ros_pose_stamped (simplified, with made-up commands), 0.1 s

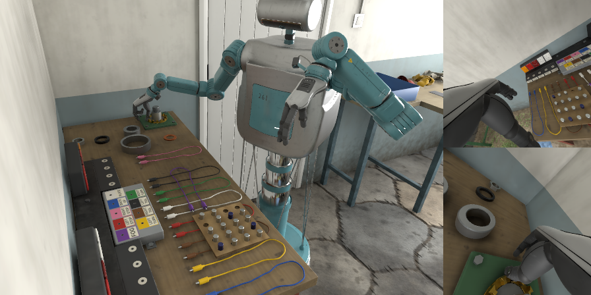R 238 -686 884, 0 0 -100, 61 -80 0, 15, tips 15 25 125, 15 66 125, 6 43 74. L 489 265 1215, 0 0 -100, -100 0 0, 96, tips 15 12 123, 21 -106 124, 4 -106 125. Base. Camera 1200 580 1578, -69 -53 -49, -62 78 3
right_pose: {position: {x: 0.2381, y: -0.6863, z: 0.8836}, orientation: {x: -0.947, y: -0.320, z: 0.001, w: 0.001}}
right_gripper: {position: 0.0145}
right_thumb: {thumb_x: 0.0153, thumb_y: 0.0254, thumb_z: 0.1245}
right_index: {index_x: 0.0151, index_y: 0.0665, index_z: 0.1252}
right_middle: {middle_x: 0.0064, middle_y: 0.0434, middle_z: 0.0739}
left_pose: {position: {x: 0.4892, y: 0.2648, z: 1.2148}, orientation: {x: 0.707, y: -0.707, z: 0.000, w: 0.000}}
left_gripper: {position: 0.0960}
left_thumb: {thumb_x: 0.0152, thumb_y: 0.0120, thumb_z: 0.1231}
left_index: {index_x: 0.0212, index_y: -0.1057, index_z: 0.1242}
left_middle: {middle_x: 0.0041, middle_y: -0.1062, middle_z: 0.1253}
base: {forward: 0.0000, left: 0.0000, turn_left: 0.000}

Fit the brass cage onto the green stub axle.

right_pose: {position: {x: 0.2403, y: -0.6867, z: 0.9025}, orientation: {x: -0.947, y: -0.320, z: 0.001, w: 0.000}}
right_gripper: {position: 0.0154}
right_thumb: {thumb_x: 0.0143, thumb_y: 0.0254, thumb_z: 0.1245}
right_index: {index_x: 0.0158, index_y: 0.0673, index_z: 0.1252}
right_middle: {middle_x: 0.0064, middle_y: 0.0433, middle_z: 0.0739}
left_pose: {position: {x: 0.4893, y: 0.2648, z: 1.2148}, orientation: {x: 0.707, y: -0.707, z: 0.000, w: 0.000}}
base: {forward: 0.0000, left: -0.0001, turn_left: 0.000}
